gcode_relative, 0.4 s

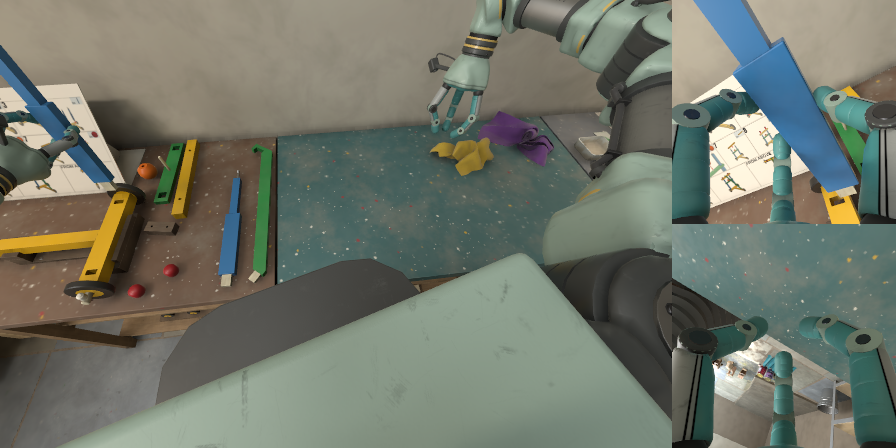R 471 -463 241, -25 23 -94, -27 -95 -16, 32, tips 0 -25 147, 21 12 147, -21 12 147. L 718 368 288, 93 -29 -20, -30 -95 0, 48, tips 0 36 147, 25 -17 145, -25 -17 145. Base. Camera 89 -25 648, 48 -19 -86, -37 -93 0

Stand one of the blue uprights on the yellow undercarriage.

T1 G91 G1 X0.0 Y0.0 Z0.0 A0.0 B0.0 C0.0 S32.4
T2 G91 G1 X-11.1 Y20.3 Z-35.3 A-1.8 B-6.5 C1.1 S33.9
T2 M100 (middle) -1.0 1.2 -0.2
